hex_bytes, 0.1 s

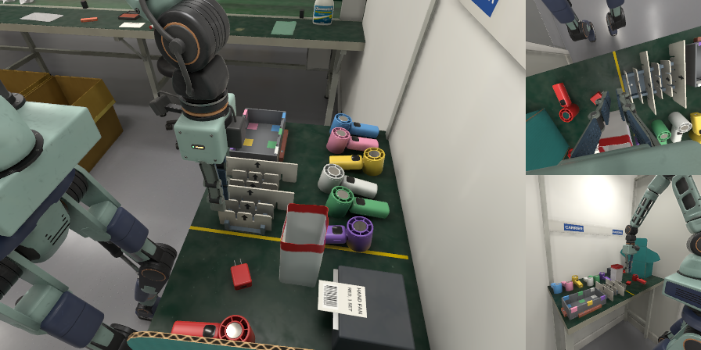R -82 407 356, -1 100 0, 17 0 99, 16. Base. Camera 1362, -1 71 71, 100 1 0

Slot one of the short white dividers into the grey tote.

7A188C892800800800E23800800800
